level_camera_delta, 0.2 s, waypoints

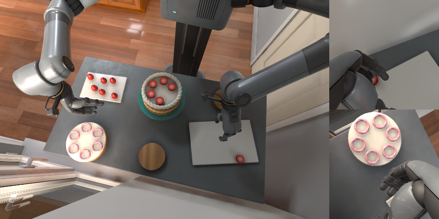R -260 587 213, 73 67 12, -66 74 -10, 49, tips 17 14 124, 27 80 124, 6 80 124, -16 80 121. L 227 666 145, 0 100 1, -26 -1 97, 35, tips 17 -11 123, 27 -81 125, 6 -44 74, -13 -40 67. Base. Camera 1614, 0 95 33, 100 0 0

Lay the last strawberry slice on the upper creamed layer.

R500500500500500500499t500500500i500500500m500500500r500500500 L536519464499505500501t500500500i500500500m500500499r500500500
